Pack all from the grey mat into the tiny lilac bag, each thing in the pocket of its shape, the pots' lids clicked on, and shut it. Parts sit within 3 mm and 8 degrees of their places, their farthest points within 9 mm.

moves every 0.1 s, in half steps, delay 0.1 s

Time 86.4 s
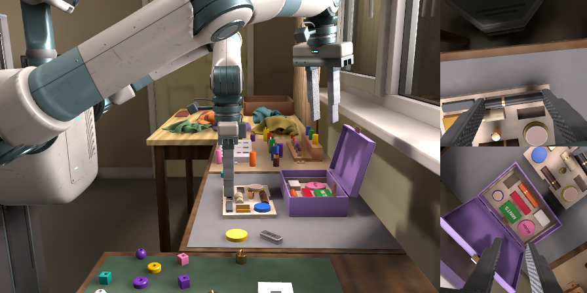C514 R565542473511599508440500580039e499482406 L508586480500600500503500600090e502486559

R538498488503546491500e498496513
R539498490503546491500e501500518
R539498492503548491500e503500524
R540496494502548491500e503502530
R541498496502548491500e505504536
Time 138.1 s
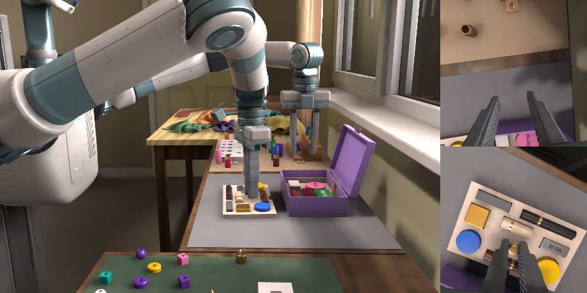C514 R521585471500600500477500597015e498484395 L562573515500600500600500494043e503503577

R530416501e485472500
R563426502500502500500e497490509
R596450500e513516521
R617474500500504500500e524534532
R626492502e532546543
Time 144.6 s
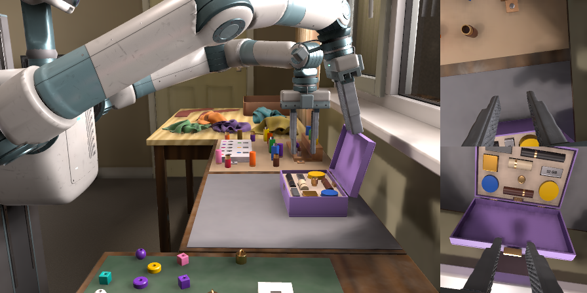C514 R582548470525597498507500600038e500483415 L562573515500600500600500494043e503503577

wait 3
R498498499500500500500
hold
hold
R487496500
R473492500499500502500e494488500
R444490500500500506500e487478485
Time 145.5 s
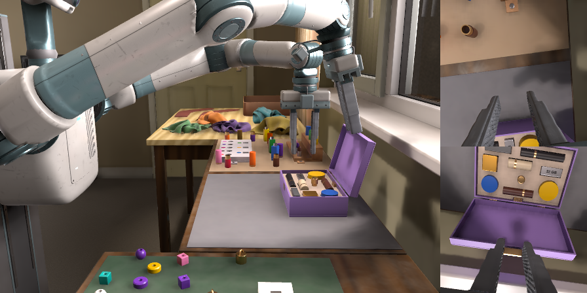C514 R581548470526597498507500600029e500483414 L562573515500600500600500494043e503503577

R420492503501500510500e482472476
R399500504500500515500e481474466
R387514505501500516500e483478465
R385530506501500516500e489486464
R389546504501500516500e495496468
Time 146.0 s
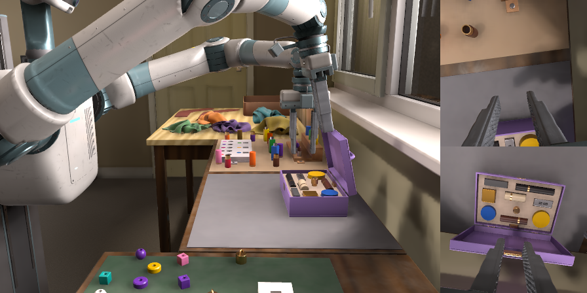C514 R563548471519598499507500600029e495475408 L562573515500600500600500494043e503503577

R399562504501500516500e503508474
R409576504501500518500e509520481
R423586502501500516500
R438590502500500515500
R456586501500500513500
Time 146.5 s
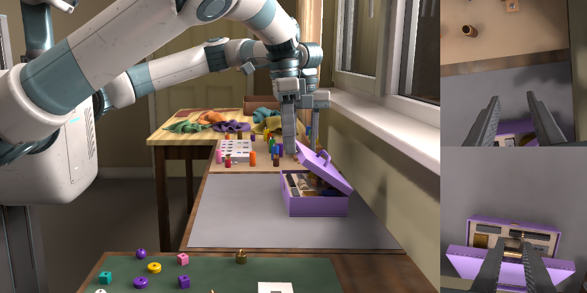C514 R543562473508600500506500600029e494475402 L562573515500600500600500494043e503503577

R471576500501502510500
R482564501501502510500e523538506
R489552499500500508505
R494538500
R498524499
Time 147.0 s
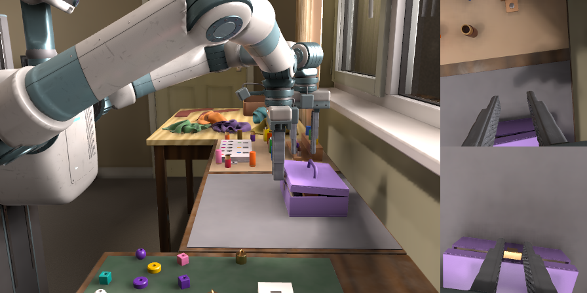C514 R537577473501600500506500600029e499483401 L562573515500600500600500494043e503503577

hold
hold
hold
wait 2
R500500500500500500512
hold
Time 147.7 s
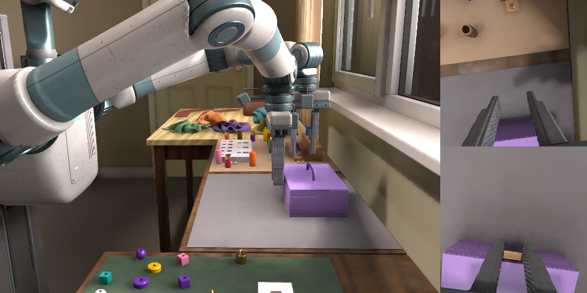C514 R537579473500600500506500600029e500485401 L562573515500600500600500494043e503503577

hold
hold
R496494499
R489492499
R481480499
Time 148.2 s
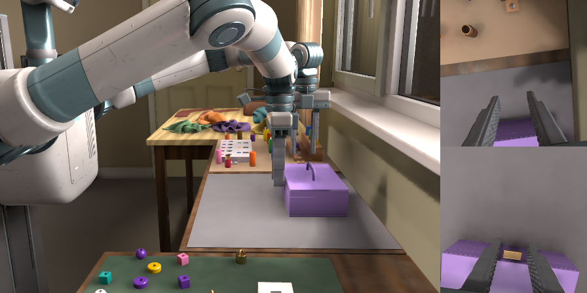C514 R537579473500600500506500600041e500485402 L562573515500600500600500494043e503503577

R469462501
R459440502
R452420502e470452490
R452416500e468450491
R457420503e471454494
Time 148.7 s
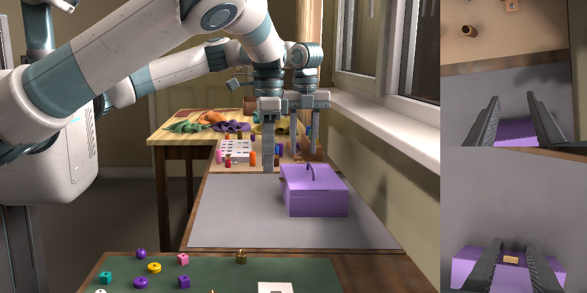C514 R530569473500600500506500600041e496479400 L562573515500600500600500494043e503503577

R467438502e480470496
R479456500e487482498
R489474499
hold
hold
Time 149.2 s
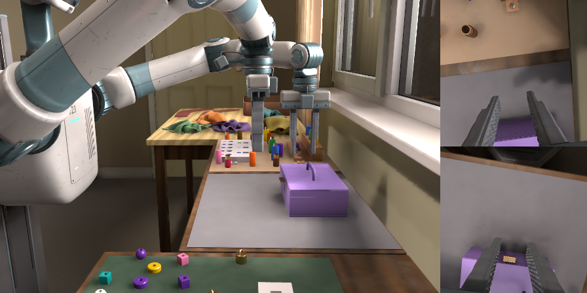C514 R525558474500600500506500600041e491471398 L562573515500600500600500494043e503503577

hold
hold
hold
hold
hold
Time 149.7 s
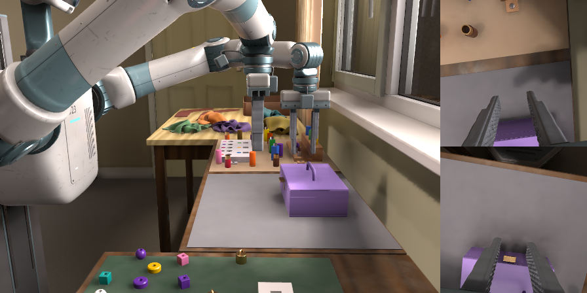C514 R525558474500600500506500600041e491471398 L562573515500600500600500494043e503503577

hold
hold
hold
hold
hold
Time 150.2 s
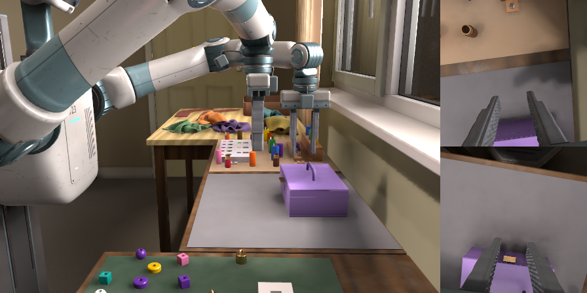C514 R525558474500600500506500600041e491471398 L562573515500600500600500494043e503503577

done
